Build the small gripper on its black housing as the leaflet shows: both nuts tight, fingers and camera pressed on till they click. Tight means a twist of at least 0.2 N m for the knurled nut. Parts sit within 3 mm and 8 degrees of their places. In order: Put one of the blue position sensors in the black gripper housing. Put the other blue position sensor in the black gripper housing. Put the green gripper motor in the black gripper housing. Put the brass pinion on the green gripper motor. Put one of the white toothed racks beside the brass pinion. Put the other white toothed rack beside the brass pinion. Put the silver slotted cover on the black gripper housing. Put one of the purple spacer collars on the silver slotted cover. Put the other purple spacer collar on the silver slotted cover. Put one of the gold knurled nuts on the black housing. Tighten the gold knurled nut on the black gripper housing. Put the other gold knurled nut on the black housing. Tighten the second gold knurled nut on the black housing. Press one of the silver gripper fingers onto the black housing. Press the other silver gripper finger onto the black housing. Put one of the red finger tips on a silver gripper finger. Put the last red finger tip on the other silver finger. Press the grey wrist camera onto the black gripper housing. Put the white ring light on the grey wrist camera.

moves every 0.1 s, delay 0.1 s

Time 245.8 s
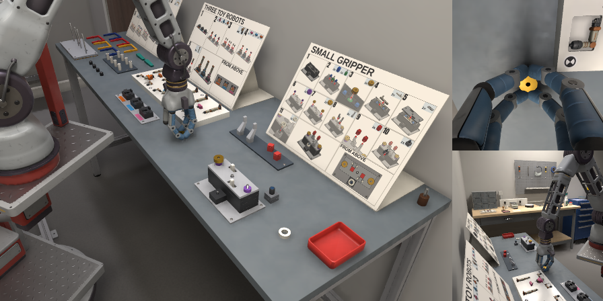C534 R469654499500600500584500554000t518495647i518507647m482506647r482494647e434506475

R500492500
R500486500
R500483500
R500485500
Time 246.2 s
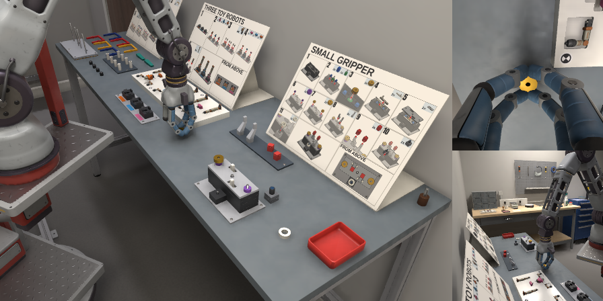C534 R469650499500600500584500554000t518496647i518507647m482505647r482494647e431504474

R500490500
hold
hold
hold
R501490498500499500500
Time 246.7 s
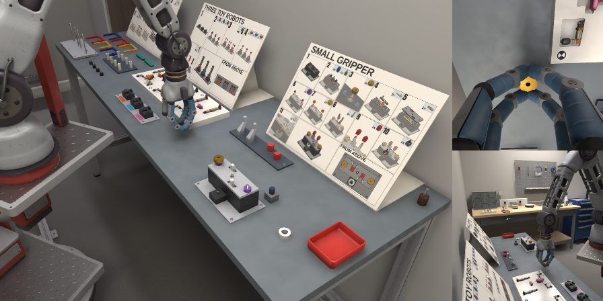C534 R469647499500600500584500554000t518496647i518507647m482505647r482494647e429502472

R504480493500495500500
R511474479500485500500
R520477465500474500500
R528483451500464500500
